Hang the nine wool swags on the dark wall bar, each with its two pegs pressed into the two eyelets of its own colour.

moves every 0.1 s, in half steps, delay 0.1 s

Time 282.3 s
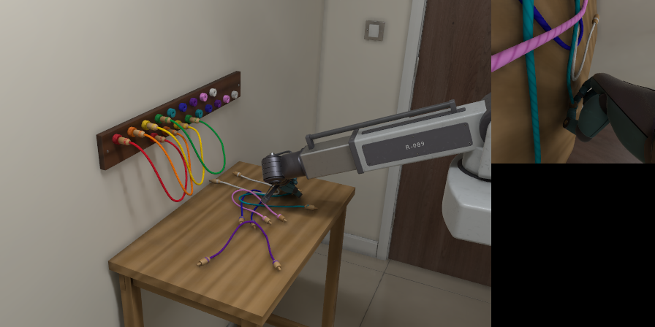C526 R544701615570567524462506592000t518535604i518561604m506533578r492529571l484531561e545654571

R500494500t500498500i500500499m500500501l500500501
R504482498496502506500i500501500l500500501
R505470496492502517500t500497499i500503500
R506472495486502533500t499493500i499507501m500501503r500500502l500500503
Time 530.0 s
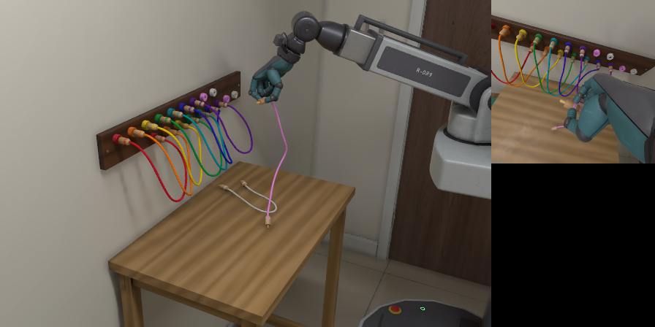C526 R514611577493590457429526566000t517536605i519559603m507533570r492529564l483531556e563571585

R477400508497552497500
R485400511497552497500
R499404518497552497500
R531432526497552499500
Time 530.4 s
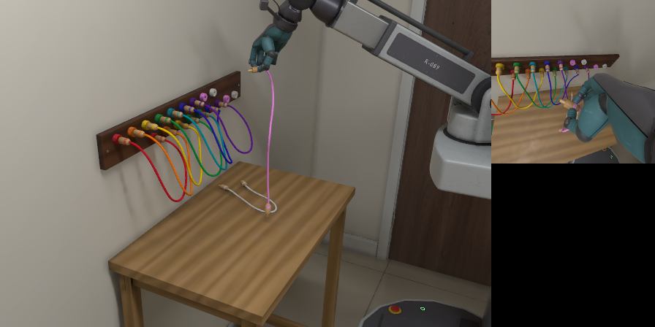C526 R510590578479590461459529587000t517536605i519559603m507533570r492529564l483531556e557553579

R562468531497550499500
R574516539497550497500
R567554547498550496500
R538578560498548496500
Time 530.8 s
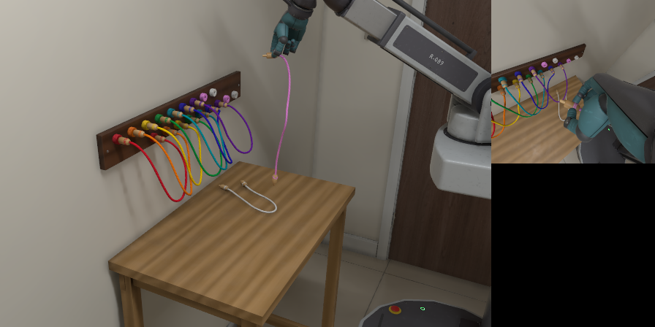C526 R522586585467589468493531595000t517536605i519559603m507533570r492529564l483531556e563546578

R508586571497546497500
R484588577497544499500
R473588578497544499500
R465586579497540499500
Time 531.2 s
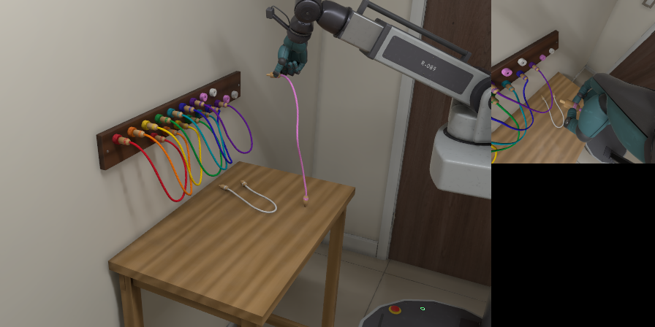C526 R522603599458589479525533591000t517536605i519559603m507533570r492529564l483531556e563560584

R460584582499534498500
R453580587500522500500
R450578588
R450570588
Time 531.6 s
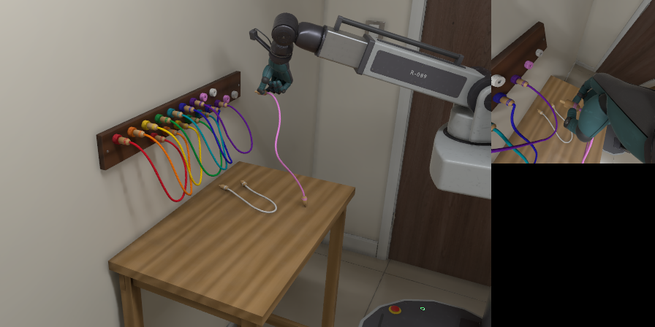C526 R513621617455588487544534583000t517536605i519559603m507533570r492529564l483531556e552574595

R451560586
R452546578
R454536569
R462526557
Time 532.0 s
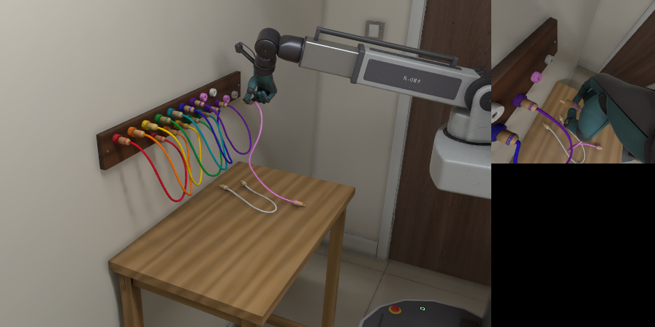C526 R502634635455589487544534583000t517536605i519559603m507533570r492529564l483531556e539586613

R468516547
R475510537
R481506526t504525480i506477480
R490502513t503521485i505480485m500499498r499499497l500500499
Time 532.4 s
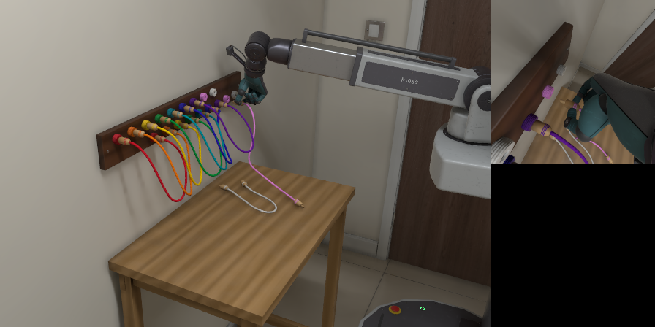C526 R496636642455588487543534583000t517536605i519559603m507533570r492529564l483531556e535588618

Rt503517488i504483488
Rt502514491i503486491
Rm500500501r500500499l501500501
R499500503
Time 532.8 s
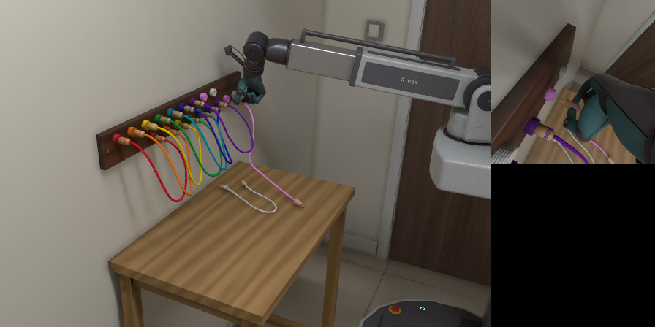C526 R496636643455588487543534584000t518535605i519559604m507532568r492528562l483531554e534588620

hold
Rm500501501r500501500l501500502
hold
hold
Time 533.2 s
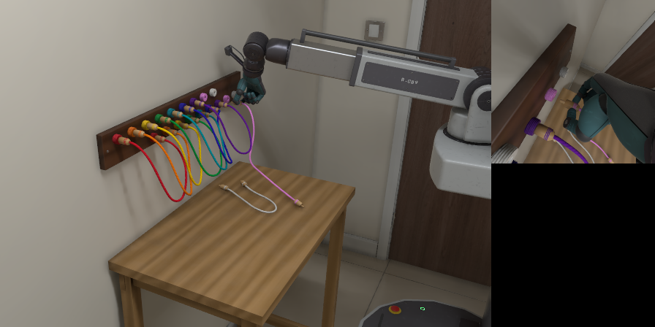C526 R496636643455588487543534584000t518535605i519559604m507532570r492528563l483531555e534588620

hold
hold
hold
hold
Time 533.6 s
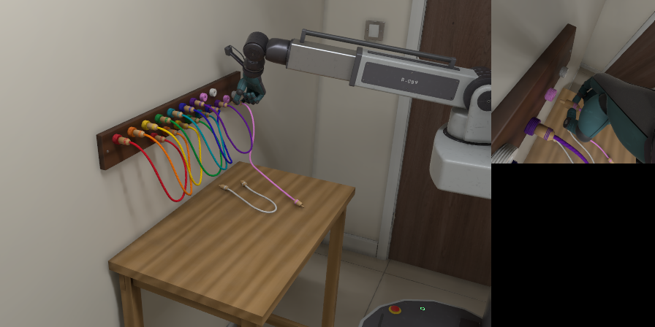C526 R496636643455588487543534584000t518535605i519559604m507533570r492529563l483531556e534588620

hold
hold
hold
R496494506501504502500
R491490509502510505500
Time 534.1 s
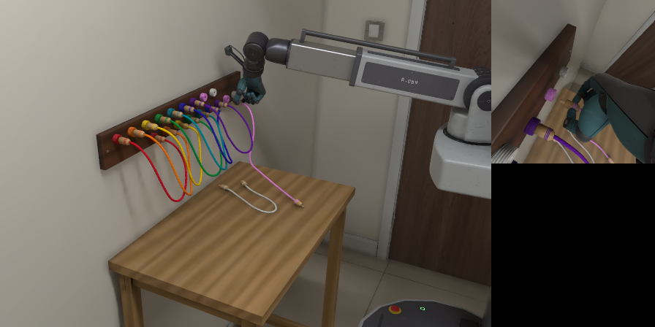C526 R496636643455588487543534584000t518535605i519559604m507533570r492529563l483531556e534588620

R487494510
R488498508
R490500507
R490500507
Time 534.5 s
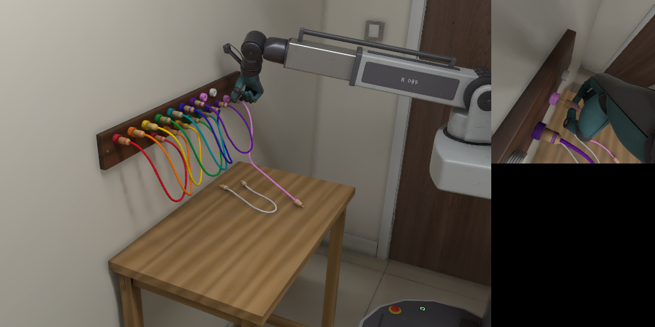C526 R493635644453587490546534582000t518535605i519559604m507533570r492529563l483531556e532587620

R493500508
R494500507
R495500504t503517489i504483488
Rt503520486i504480485r499500499
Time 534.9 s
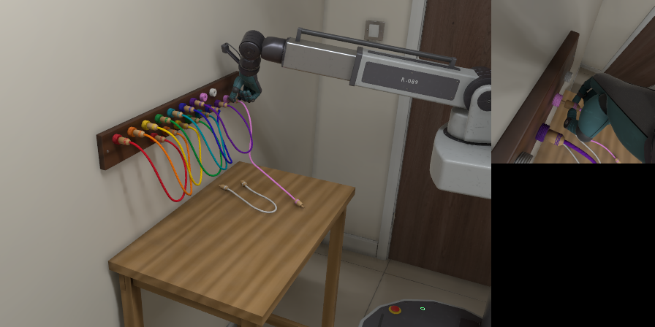C526 R492635645453587490546534582000t517535605i519559604m507533570r492529563l483531556e530587621

Rt504522484i505478483
Rt504525481i506477480
Rt505530476i507473474
R494504505t506531474i508473473
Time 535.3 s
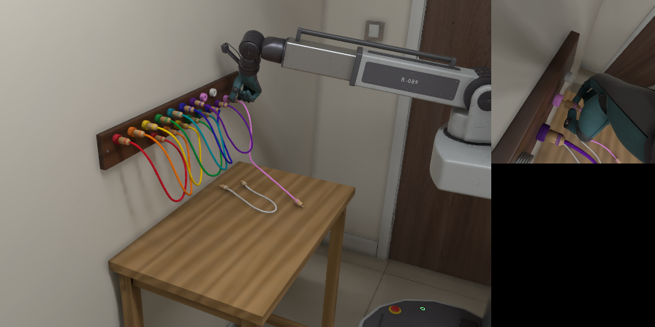C526 R492635645452587490546534582000t517535604i519559603m507533570r492529563l483531556e530587621

R494506507
R494502507
R495500509
R493498508
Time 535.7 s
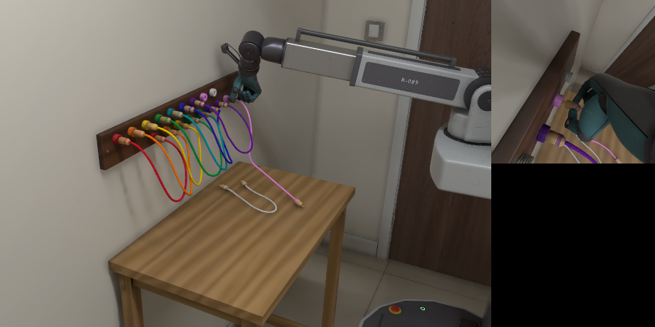C526 R492635645452587490546534582000t516536604i519559603m507533570r492529563l483531556e530588621

R493498503
R493500499
R491502500
R493504503
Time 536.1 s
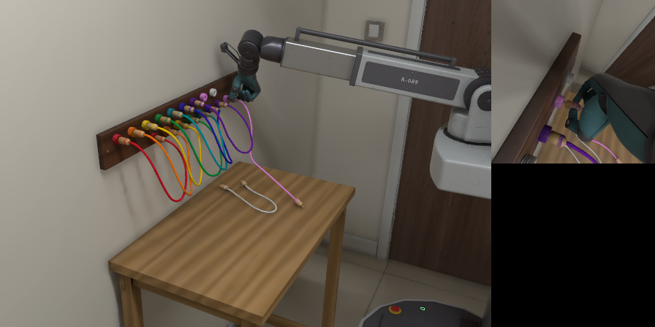C526 R491635646452587490546534582000t515537604i519559603m507533570r492529563l483531556e529587621

R492502506
hold
R494502505
hold
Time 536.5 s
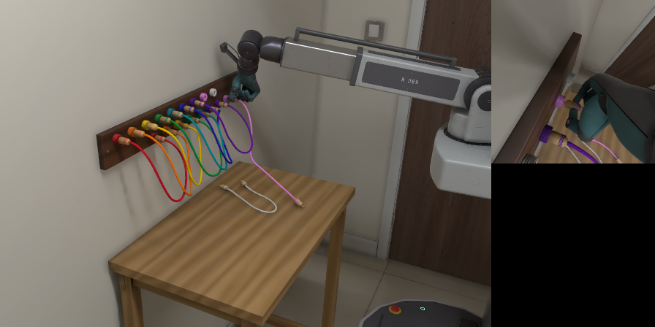C526 R491635646452587490546534582000t515537604i519559602m507533570r492529563l483531556e529587621

hold
hold
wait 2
Rt507524482i506477483l500500501
Rt503509495i502491495r500500499
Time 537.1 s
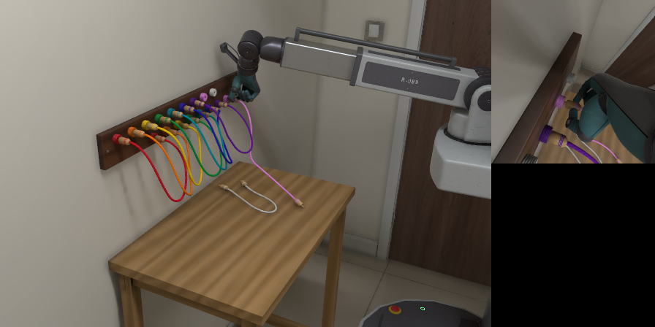C526 R491635646452587490546534582000t515537604i519559602m507533570r492529563l483531556e529587621

Rt500499500i500501500r501500500l501500500
Rr501500500l501500500
Rt500499500r499500500
Ri500500499r499500500
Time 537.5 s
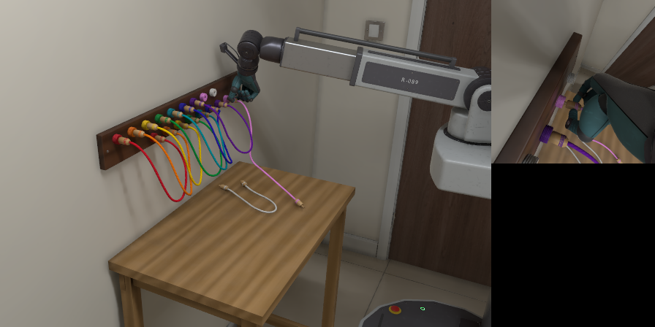C526 R491635646452587491546534582000t515535605i519562603m507533570r493529564l483531556e529587621

Rt501497500i500502500
Rt501492499i499506501m500500504r500500503l500499503
Rt501489499i498509502m500501505r500499505l500500509
Rt502493500i499506502m500502509r499501508l500500507
